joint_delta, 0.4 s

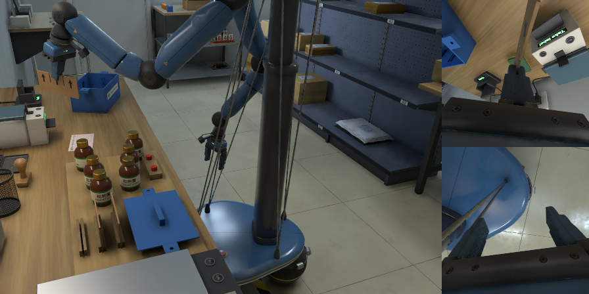R joints 0 -32 72 3 -34 137, 120 -208 527, 10 3 -99, 64 -77 4, 94. L joints -3 38 94 10 -112 -22, 665 144 1056, 32 -19 -93, 51 86 0, 2. Torso joints 680. Base. Camera 141 1484 1465, -3 -89 -45, -100 2 2

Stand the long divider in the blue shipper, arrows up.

R501500500500500499500 L410540421557506351499 B500500500
